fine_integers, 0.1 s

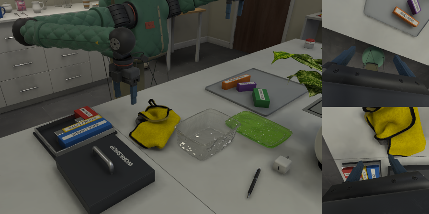R 656 -678 123, 0 -1 -100, 100 5 0, 73. L 633 97 307, 0 0 -100, 0 -100 0, 110. Base. Camera 1333 -1222 573, -59 64 -50, 73 68 0
65609,-67845,12272,21649,22732,-108,7255,63346,9655,30685,-31386,5,21,11000,0,0,0

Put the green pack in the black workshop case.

68119,-62974,12168,21051,23295,21,7255,63401,9737,30616,-31403,1,33,11000,0,2,-5
